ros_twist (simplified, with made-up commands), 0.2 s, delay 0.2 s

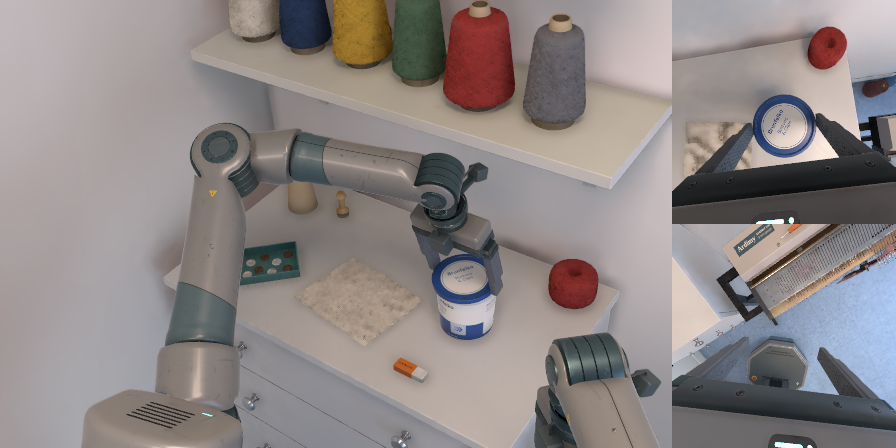R 522 15 169, 0 0 -100, 0 -100 0, 128. L 561 510 127, 23 18 -96, 63 -77 0, 116. Camera 200 -510 1113, 11 78 -62, 97 -22 -10

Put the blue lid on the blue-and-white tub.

right_twist: {linear: {x: 0.000, y: 0.000, z: 0.000}, angular: {x: 0.00, y: 0.00, z: 0.00}}
right_gripper: {position: 0.128}
left_twist: {linear: {x: 0.020, y: 0.018, z: 0.000}, angular: {x: 0.00, y: 0.00, z: 0.00}}
left_gripper: {position: 0.113}
